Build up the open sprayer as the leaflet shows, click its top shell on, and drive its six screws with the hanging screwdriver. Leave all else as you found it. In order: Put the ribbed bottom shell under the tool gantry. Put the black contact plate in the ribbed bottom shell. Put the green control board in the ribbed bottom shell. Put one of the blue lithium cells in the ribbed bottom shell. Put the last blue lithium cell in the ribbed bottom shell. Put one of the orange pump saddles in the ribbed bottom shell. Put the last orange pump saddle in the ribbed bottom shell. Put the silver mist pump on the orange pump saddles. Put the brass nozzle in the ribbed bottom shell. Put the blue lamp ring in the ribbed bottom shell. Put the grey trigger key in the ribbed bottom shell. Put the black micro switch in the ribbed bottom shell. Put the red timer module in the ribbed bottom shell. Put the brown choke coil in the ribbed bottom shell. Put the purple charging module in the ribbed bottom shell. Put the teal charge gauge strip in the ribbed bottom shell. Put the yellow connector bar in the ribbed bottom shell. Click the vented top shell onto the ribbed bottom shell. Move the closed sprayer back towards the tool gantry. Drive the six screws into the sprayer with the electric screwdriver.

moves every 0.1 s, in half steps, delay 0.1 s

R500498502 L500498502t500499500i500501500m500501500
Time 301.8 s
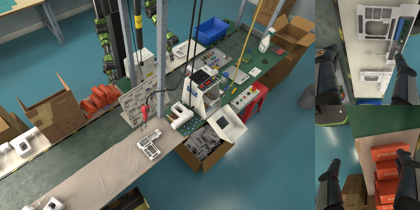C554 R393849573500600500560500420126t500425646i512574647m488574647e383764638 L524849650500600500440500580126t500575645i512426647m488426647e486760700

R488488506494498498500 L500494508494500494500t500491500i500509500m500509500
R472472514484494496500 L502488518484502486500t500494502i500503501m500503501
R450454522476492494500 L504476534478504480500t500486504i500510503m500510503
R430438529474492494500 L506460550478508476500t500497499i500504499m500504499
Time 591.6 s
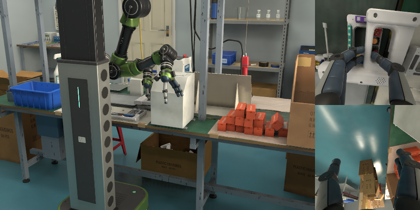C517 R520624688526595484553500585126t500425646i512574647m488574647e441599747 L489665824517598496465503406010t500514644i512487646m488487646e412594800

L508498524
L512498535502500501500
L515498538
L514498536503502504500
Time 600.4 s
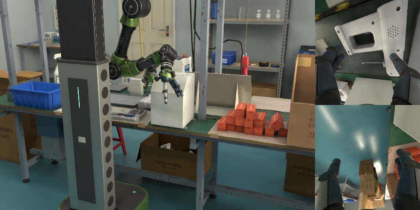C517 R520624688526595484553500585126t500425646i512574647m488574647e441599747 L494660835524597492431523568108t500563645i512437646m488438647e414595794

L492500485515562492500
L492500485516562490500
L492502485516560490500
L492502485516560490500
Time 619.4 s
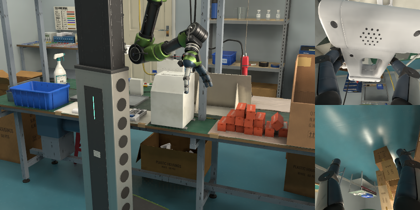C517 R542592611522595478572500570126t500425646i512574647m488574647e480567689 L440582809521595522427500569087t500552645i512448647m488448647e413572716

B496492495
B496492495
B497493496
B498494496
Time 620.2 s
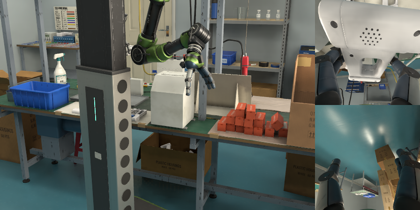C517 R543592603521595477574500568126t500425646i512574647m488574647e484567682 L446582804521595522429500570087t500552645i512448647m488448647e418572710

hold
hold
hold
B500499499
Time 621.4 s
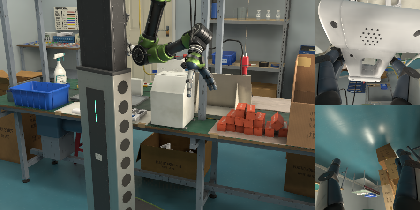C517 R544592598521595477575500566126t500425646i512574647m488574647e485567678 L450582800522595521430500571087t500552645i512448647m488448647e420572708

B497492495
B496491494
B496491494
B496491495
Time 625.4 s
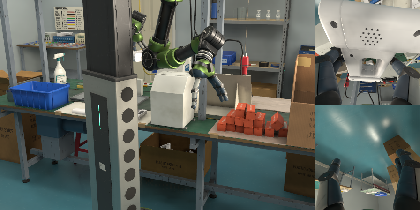C517 R546591558518595475582500557126t500425646i512574647m488574647e498567643 L478582770524595519440500580087t500552645i512448647m488448647e437572681

B496490494
B496490494
B496491495
B496492495
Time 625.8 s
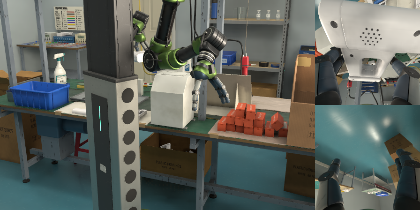C517 R546592552517595474583500555126t500425646i512574647m488574647e500567639 L482582765525595518441500581087t500552645i512448647m488448647e439572677

R498500499 B496492495
B496492495
B497493496
B497494496
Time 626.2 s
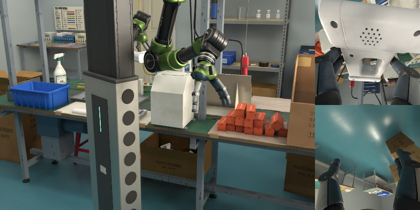C517 R546592547517595474584500554126t500425646i512574647m488574647e501567635 L485582761525595518442500582087t500552645i512448647m488448647e441572674

B498494497
B498495497
B498496498
B499497498
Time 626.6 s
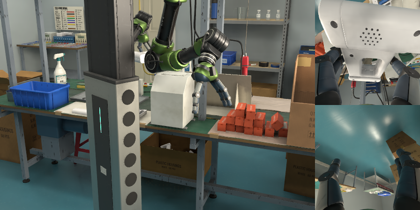C517 R546592545517595474585500553126t500425646i512574647m488574647e501567633 L486582759525595518443500582087t500552645i512448647m488448647e442572673

hold
B499499499
B498496498
B495489493
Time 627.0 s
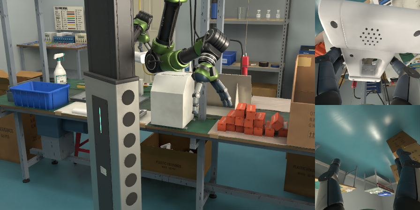C517 R546591543517595474585500553126t500425646i512574647m488574647e502567631 L487582758525595517443500582087t500552645i512448647m488448647e442572671

B493484490
B494488493
B499492495
B503487489
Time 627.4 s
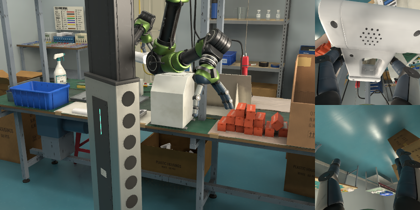C517 R546592535516595474586500551126t500425646i512574647m488574647e503567626 L492581751525595517445500583087t500552645i512448647m488448647e444572667

B506475479
B509463469
B512452461
B513444454
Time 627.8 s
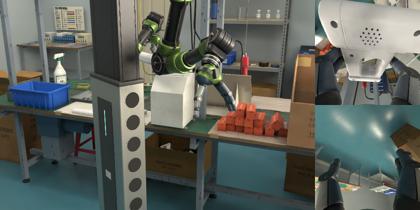C517 R548591523514595472590499543126t500425646i512574647m488574647e515567613 L513582743528595514452501588087t500552645i512448647m488448647e460572660

B513439450
B513437449
B512439451
B511445454
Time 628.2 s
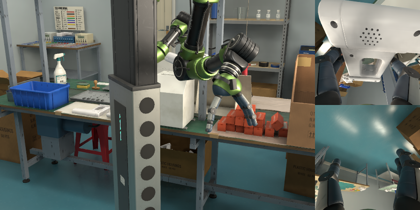C517 R553592495510595471595500531126t500425646i512574647m488574647e529567595 L548581718528595511465500594087t500552645i512448647m488448647e480572648

B510452460
B509461467
B507472477
B504485487
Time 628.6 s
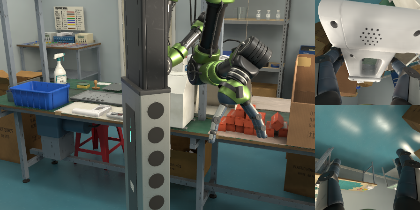C517 R553592475506595470598500520126t500425646i512574647m488574647e541567575 L573581696529595508475500597087t500552645i512448647m488448647e499572633

hold
hold
hold
hold
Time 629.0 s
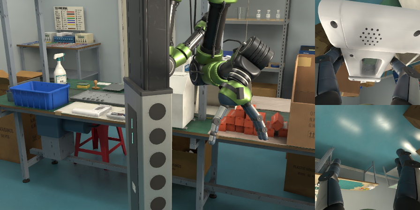C517 R552591474506595470598500519126t500425646i512574647m488574647e543567571 L575582695530595507477500597087t500552645i512448647m488448647e502572630

hold
Lt500468497i500524498
hold
hold
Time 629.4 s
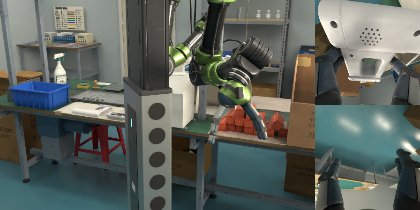C517 R552592473506595470598500519126t500425646i512574647m488574647e543567571 L575582694530595507477500597087t500552645i512448647m488448647e502572630

hold
hold
hold
hold
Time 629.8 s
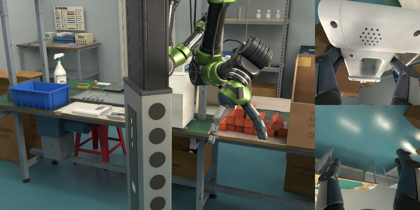C517 R552591473506595470598500519126t500425646i512574647m488574647e543567571 L575582695530595507477500597087t500552645i512448647m488448647e502572630

hold
hold
B501500500
B502500500
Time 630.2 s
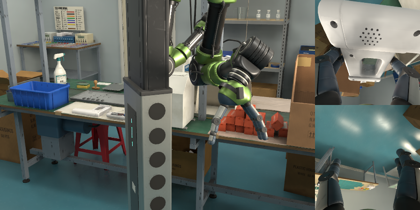C517 R552592473506595470598500519126t500425646i512574647m488574647e543567571 L575582694530595507477500597087t500552645i512448647m488448647e502572630

B504501500
B505501500
B506501499
B507501499
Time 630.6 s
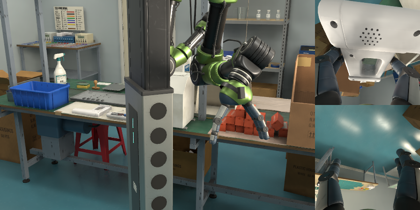C517 R554592474506595470598500519126t500425646i512574647m488574647e544567572 L577582695530595507477500597087t500552645i512448647m488448647e503572631

B508502500
B509502500
B509502499
B510502499
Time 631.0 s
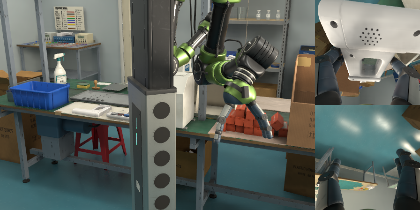C517 R557592476506595470598500519126t500425646i512574647m488574647e548567574 L580582697530595507477500597087t500552645i512448647m488448647e507572633

B510502500
B510502500
B510502499
B511502499
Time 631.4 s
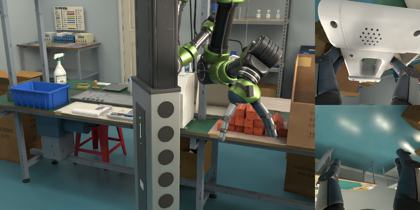C517 R560592478506595470598500518126t500425646i512574647m488574647e551567576 L584582699530595507477500597087t500552645i512448647m488448647e510572635

B510502500
B509502500
B509502500
B508501499
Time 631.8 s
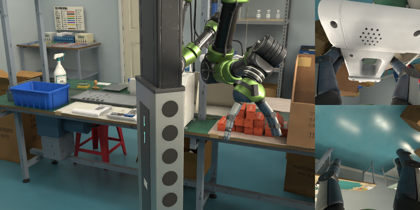C517 R564592480506595470598500518126t500425646i512574647m488574647e555567578 L588582701530595507477500597087t500552645i512448647m488448647e514572637

B507501499
B506501500
B505501500
B503501500
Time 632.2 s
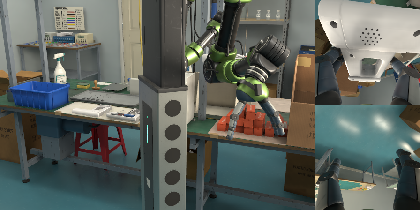C517 R567592481506595470598500518126t500425646i512574647m488574647e558567579 L591582703530595507477500597087t500552645i512448647m488448647e517572639

B502501500
hold
hold
B502500500
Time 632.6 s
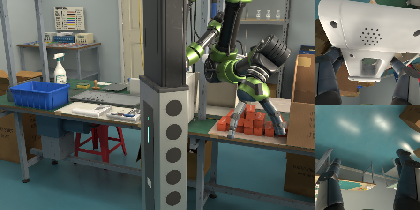C517 R567592482506595470598500518126t500425646i512574647m488574647e558567580 L591582703530595507477500597087t500552645i512448647m488448647e518572639

B504500500
B505501499
B506501499
B507502500
